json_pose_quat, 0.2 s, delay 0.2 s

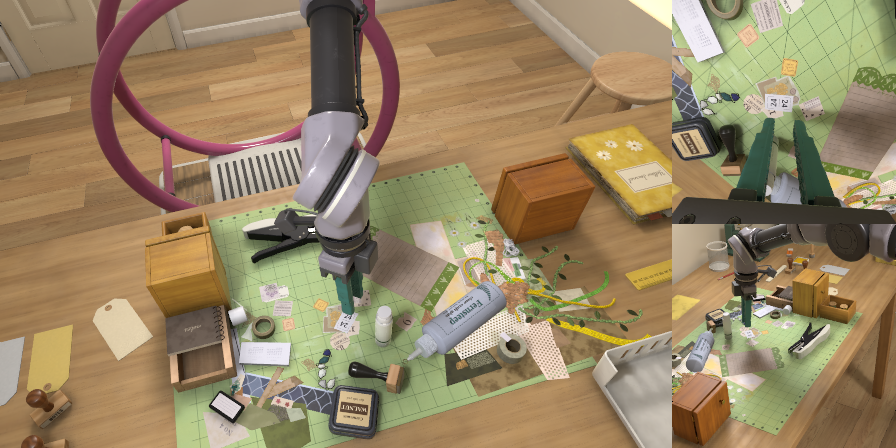R 47 -887 812, 5 -6 -100, 66 75 -1, 21. Camera -55 -1266 1453, 14 63 -76, 96 -27 -4
{"arm": {"position": [0.047, -0.887, 0.812], "rotation": [0.032, 0.351, 0.936, -0.018], "gripper": 0.021}}

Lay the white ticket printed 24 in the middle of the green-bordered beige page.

{"arm": {"position": [0.046, -0.891, 0.798], "rotation": [0.044, 0.346, 0.937, -0.020]}}
